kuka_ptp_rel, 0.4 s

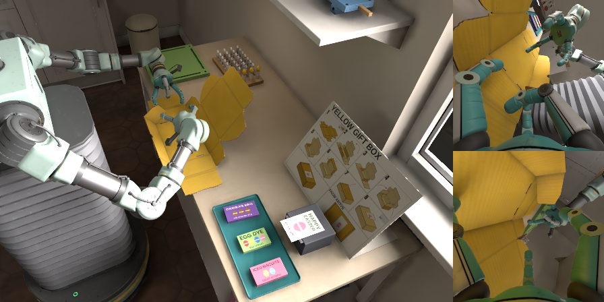R joints 41 23 -42 91 108 -77 -29, 517 17 97, 6 85 -52, 1 52 85, 139, tips 0 -106 130, 55 32 147, -55 32 147. L joints 42 33 -36 56 154 -104 118, 533 167 76, -6 -96 -26, -1 -26 97, 78, tips 0 -28 101, 47 -27 147, -49 -32 144. Torso joints 323. Base. Camera 223 -961 1036, 31 60 -74, 90 -44 2

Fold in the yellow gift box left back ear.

R: PTP_REL {A1 -0.04, A2 -0.05, A3 0.04, A4 -0.25, A5 0.09, A6 -0.02, A7 -0.25}
R: GRIP(142.1)
R: SET_thumb({thumb_x 0.0, thumb_y -2.2, thumb_z -1.4})
L: PTP_REL {A1 -3.14, A2 1.71, A3 4.48, A4 7.13, A5 -15.00, A6 16.38, A7 2.82}
L: GRIP(78.1)
L: SET_thumb({thumb_x 0.0, thumb_y -0.1, thumb_z 1.4})
